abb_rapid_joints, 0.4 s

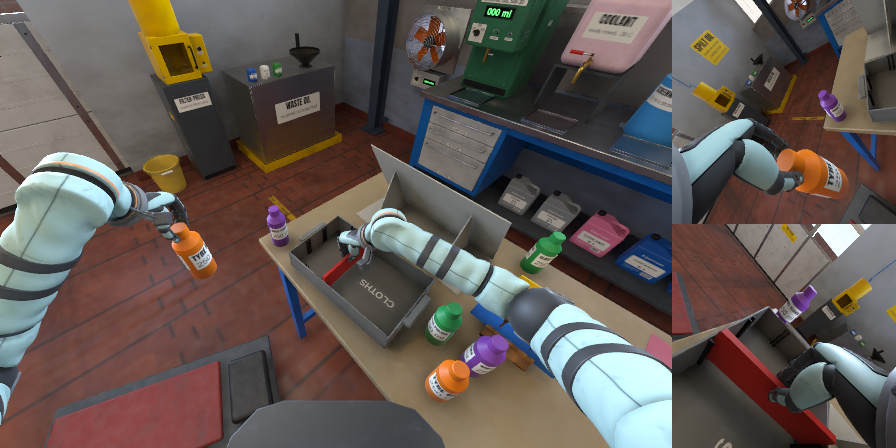R joints 46 27 -51 84 63 -64 26, 508 -31 929, 0 1 -100, 70 71 1, 2, tips 12 30 104, 18 44 106, 2 45 105. L joints 25 51 -1 129 91 -130 88, 420 309 1132, 0 0 -100, -100 -9 0, 23, tips 13 -22 105, 17 -58 106, 3 -56 105. Torso joints 371. Base. Head 0 45. Camera 86 1 1503, 69 0 -72, 0 -100 0
T_ROB_R: MoveAbsJ [45.6,27.0,-50.7,84.1,63.4,-64.4,25.9], vmax, fine, tool0;
T_ROB_R: g_MoveTo 1.5;
T_ROB_R: Set_thumb [12.4,29.9,104.4];
T_ROB_R: Set_index [17.8,43.6,105.9];
T_ROB_R: Set_middle [2.1,44.5,105.0];
T_ROB_L: MoveAbsJ [24.6,51.5,-1.2,129.3,91.5,-130.4,87.6], vmax, fine, tool0;
T_ROB_L: g_MoveTo 23.1;
T_ROB_L: Set_thumb [12.8,-21.6,104.6];
T_ROB_L: Set_index [17.2,-58.2,105.6];
T_ROB_L: Set_middle [3.3,-56.3,104.8];
Set_torso [370.7];
Set_base [0.0,0.0,0.0];
Set_head [0.1,45.0];

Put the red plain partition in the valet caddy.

T_ROB_R: MoveAbsJ [45.1,26.5,-51.0,82.8,62.7,-63.0,24.9], vmax, fine, tool0;
T_ROB_R: g_MoveTo 0.0;
T_ROB_R: Set_thumb [18.9,67.0,82.4];
T_ROB_R: Set_index [15.0,16.1,89.1];
T_ROB_R: Set_middle [4.5,31.7,97.4];
T_ROB_L: MoveAbsJ [24.7,51.6,-1.2,129.2,91.7,-130.5,87.7], vmax, fine, tool0;
T_ROB_L: g_MoveTo 7.8;
T_ROB_L: Set_thumb [14.9,-40.3,98.9];
T_ROB_L: Set_index [17.0,-44.6,101.9];
T_ROB_L: Set_middle [3.9,-51.3,103.3];
Set_base [0.1,0.0,0.0];
